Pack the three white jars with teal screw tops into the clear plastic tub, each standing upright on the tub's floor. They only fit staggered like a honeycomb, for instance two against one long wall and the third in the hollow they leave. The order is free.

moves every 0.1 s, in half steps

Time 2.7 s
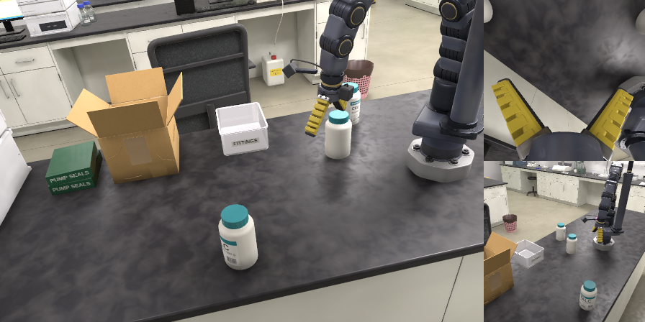C534 R536595428493599508564499577088e571512437

hold
R492502494500498502500
R479504483502494506495
R457510467506488512500
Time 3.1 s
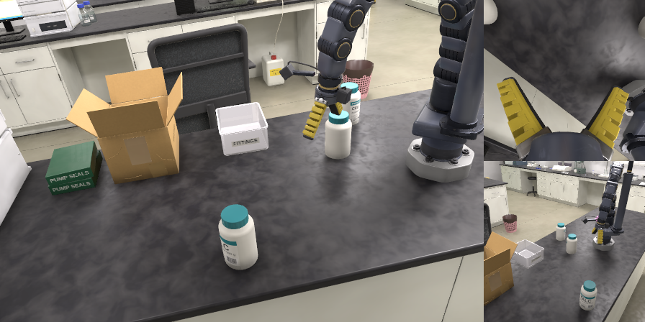C534 R532596426490599509562500579084e570513435

R438514452507482518497
R428520444509478520500
R422524439509478522497
R422528439509478522500
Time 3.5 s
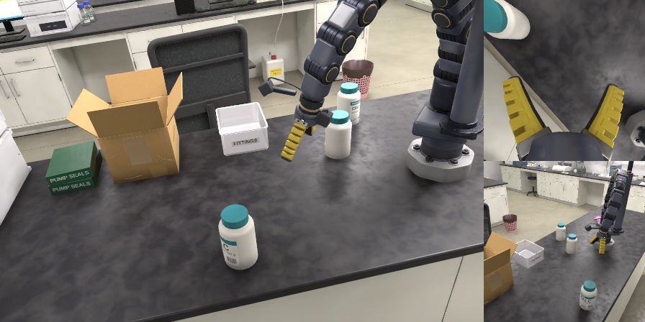C534 R516600414473596513549502587079e565520424

R422532439509478522500
R424536442509478522500
R424534442509478522497
R426538444509478522500
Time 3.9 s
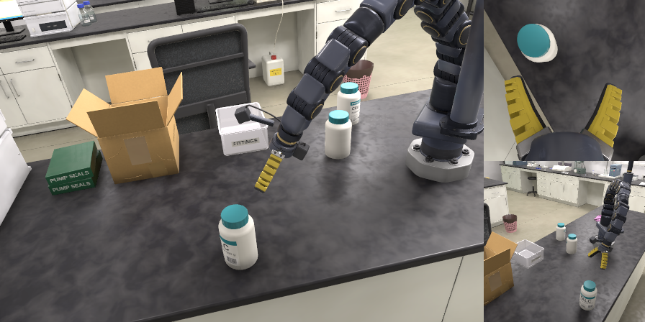C534 R499607402457589515534501594077e557533413

R428542446509478522500
R441536454505482518500
R459526467504488512500
R475514483502494508500
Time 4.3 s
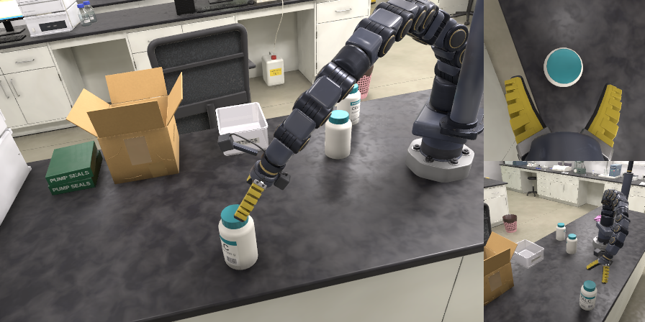C534 R488613393445583513524500597077e550547410

hold
R498502500
hold
hold
hold
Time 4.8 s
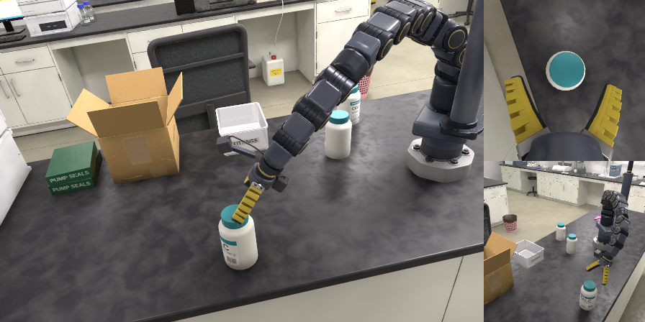C534 R487614393444582513523500597077e550548410

R494512504
R486526506500500500497
R478540507
R474546507
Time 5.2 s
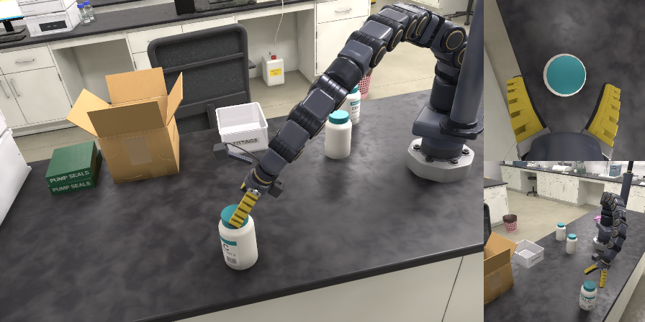C534 R485619394445582513523500597075e546553411

R476538507
R484530505500500500491
R492516502
R496506500500500500460
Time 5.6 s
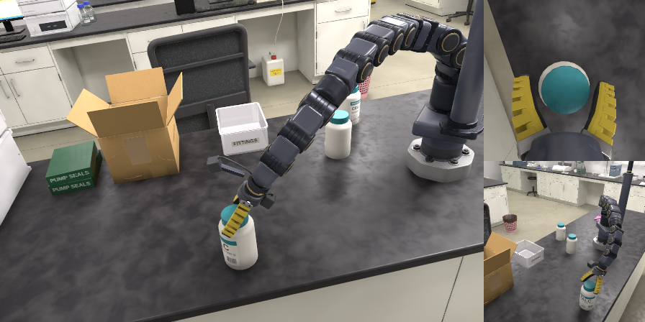C534 R481625395444582513523500597067e542560412

R500504500500500500460
R500502498500498500460
R500502498500500500490
R500502500498500500490
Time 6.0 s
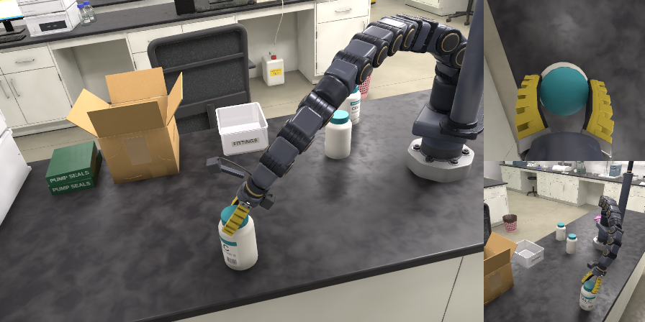C534 R481626395444582514523499597053e542560412

R500502500498500500490
hold
hold
hold
R502492510498502500500
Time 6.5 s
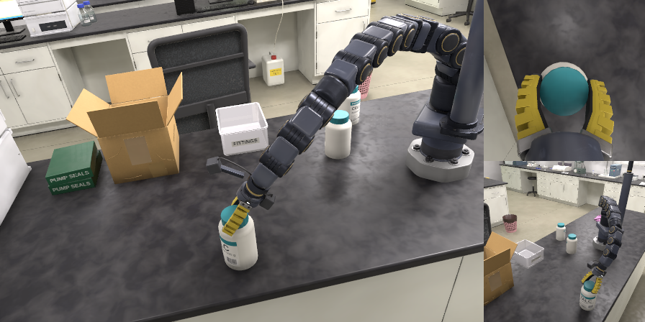C534 R481626395445582513523500597052e542560412

R503480526500504500500
R500460548500508500500
R502446564500510500500
R503436578500512502500
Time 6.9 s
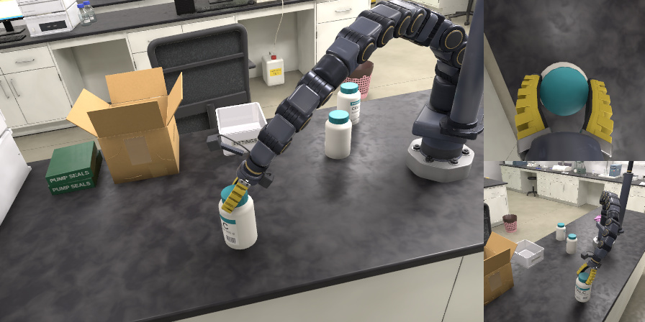C534 R482617406445582516528500596052e544551416

R505436588502512502500
R505442598502514500500
R505450598500514500500
R505454602500514500500
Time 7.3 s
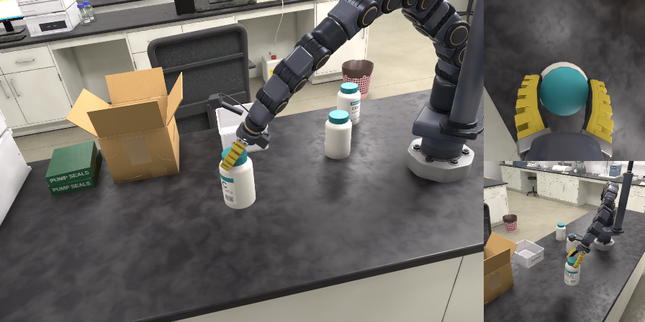C534 R483606427447582521538501592052e547538424

R507462604500512500500
R509468606500512500500
R507472606502512500500
R506478608502514498500
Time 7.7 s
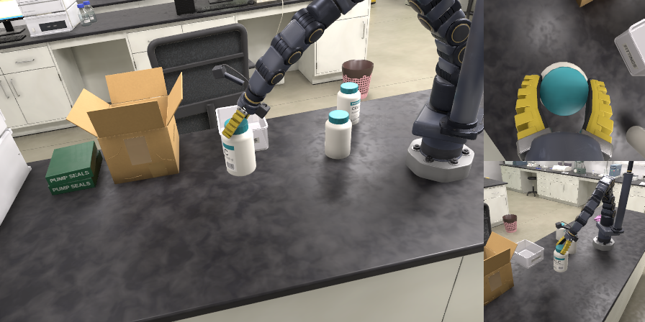C534 R485600450449582527546500589052e548530437

R506484608500514500500
R508490608500512500500
R508492612500512500500
R508494612500512500500
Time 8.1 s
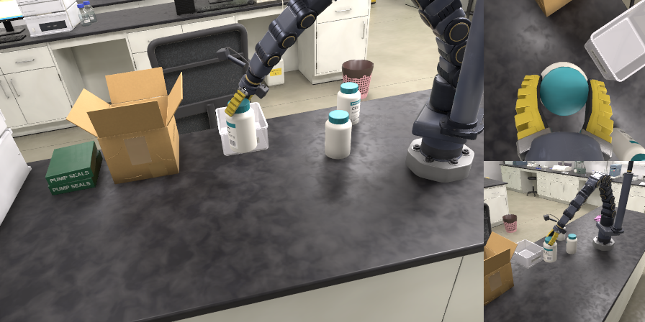C534 R487598473452582531554500584052e547526452

R508496610500512500500
R508500610500510500500
R506500610500512500500
R507500606500512500500
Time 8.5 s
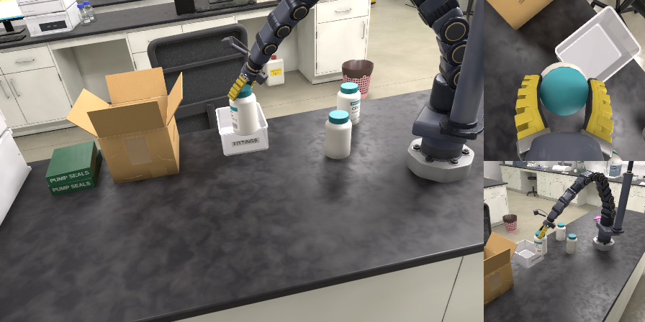C534 R489599497455582535561500579052e546526468

R507498600500510500500
R507498588500508500500
R506498570500508500500
R506500548
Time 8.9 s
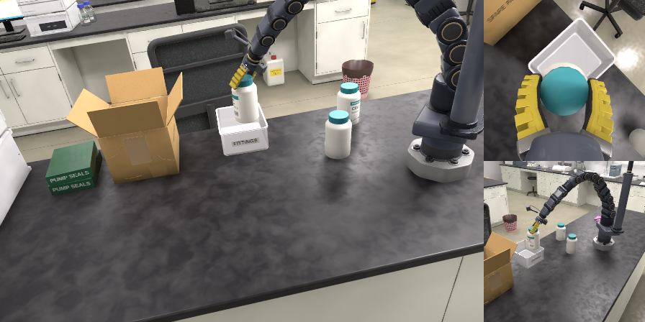C534 R490599514457582537566500575052e546527482

R505500530500502500500
R503500516500502500500
hold
R500498500
hold
R500500498
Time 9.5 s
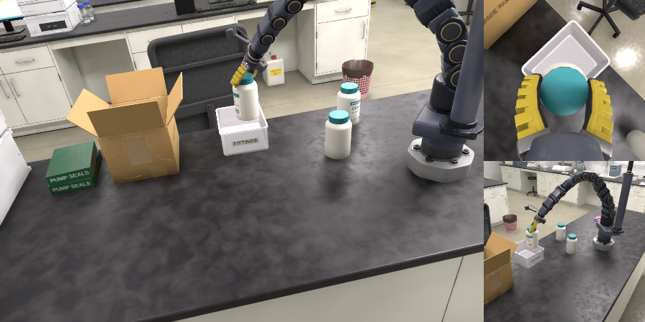C534 R491599517457582538567500575052e547527486

R502510498
R502522498
R504542498
R506556496
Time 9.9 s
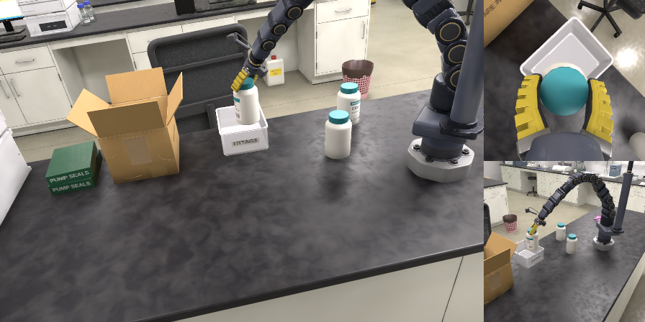C534 R491605517457582538566500575052e545531485

R510564494498500498500
R508562492
R508560492
R506554494
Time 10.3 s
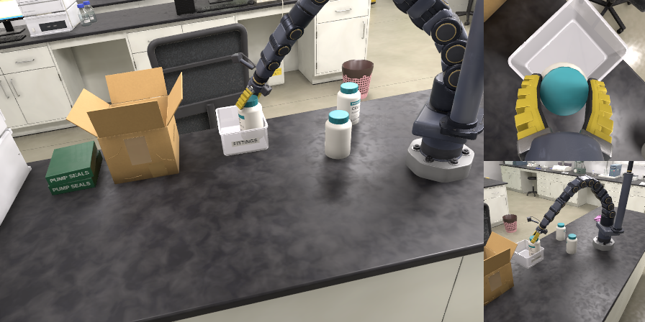C534 R493619516458583537567500575053e541540483

R504538496
R502524498
R502512498
hold
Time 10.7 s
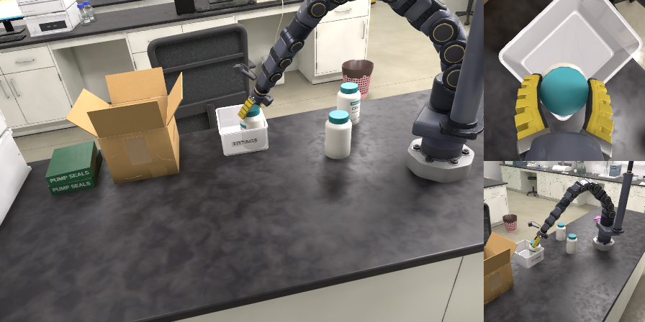C534 R493625515458582538567500575053e539546481

hold
R500500500
R500502500500500500510
R500502500500500500504
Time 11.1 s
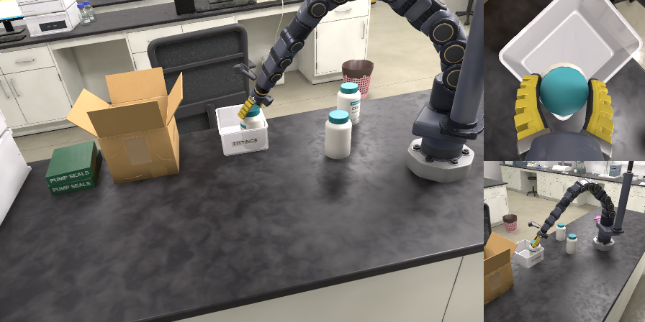C534 R493625515458582538567500575062e539546481

hold
hold
hold
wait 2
R500480500
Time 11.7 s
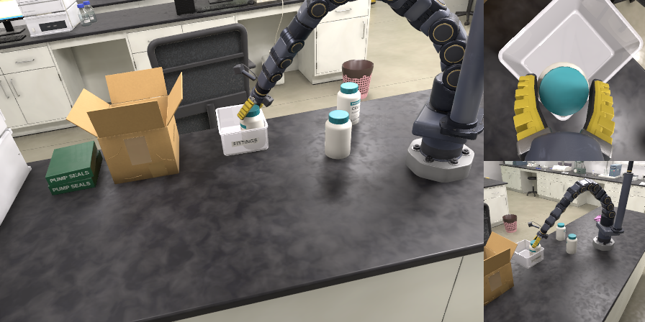C534 R493625515458583538567500575060e539546481

R502458502
R510434504500504500500
R524422509500512500503
R550440514500522498500
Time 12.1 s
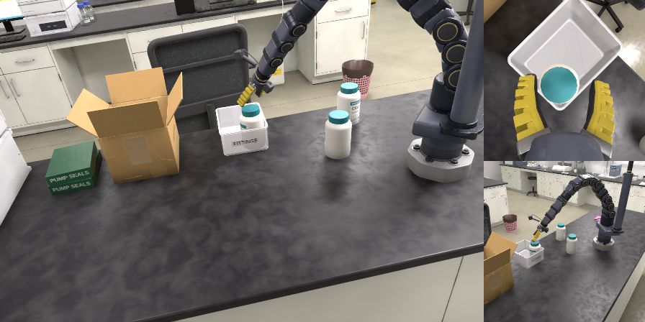C534 R495613516459582539569500572060e544535482

R571466518500530498507
R583486523498536498500
R585492523498538500500
R587496523498540500500
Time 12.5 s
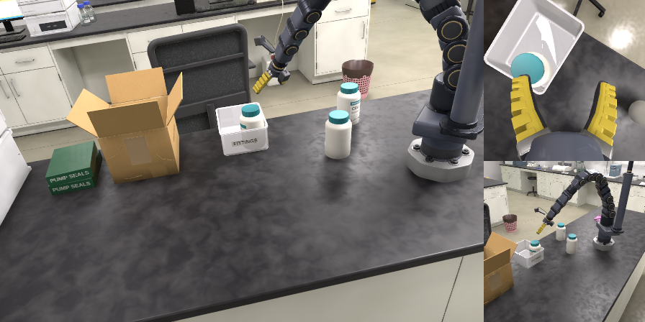C534 R512608520470583547585501553069e551529478

R587498523500538498504
R587500523500538498500
R587502523498538500500
R589504523498538498500
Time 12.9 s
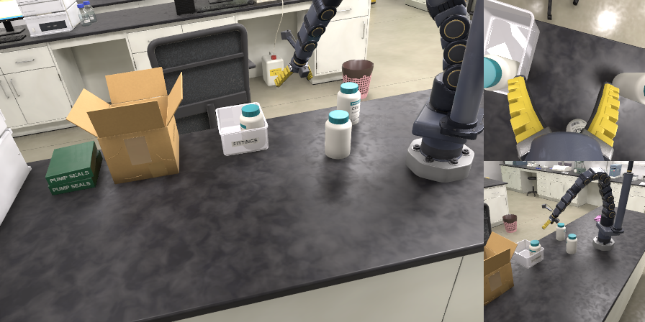C534 R531608524484584553596501527074e557527475

R585504523498538498500
R587508523498538500500
R587510523500538500503
R587512523500538498500
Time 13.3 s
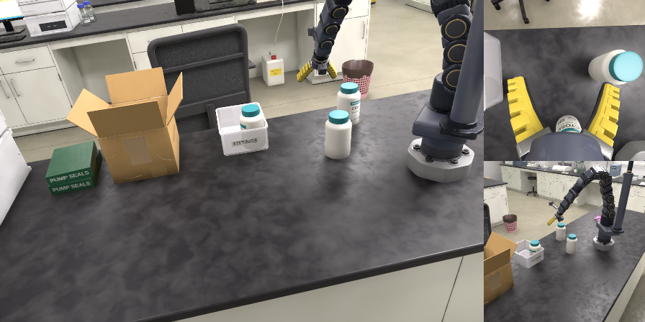C534 R550609529499584554600501499077e560527477

R587514521498538498500
R585516521498538500500
R579514521500534500500
R563512518500526498500
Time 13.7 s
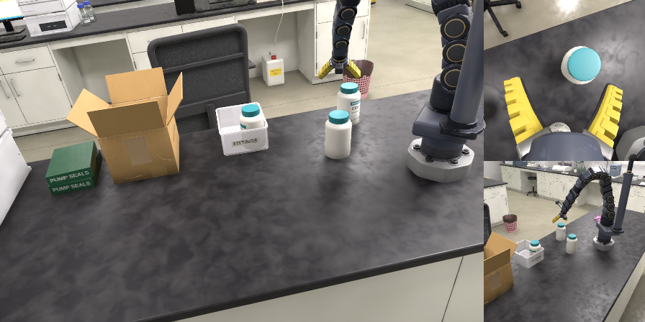C534 R568612533514585551596501472077e563529482

R544510511498520500500
R524506505
hold
hold
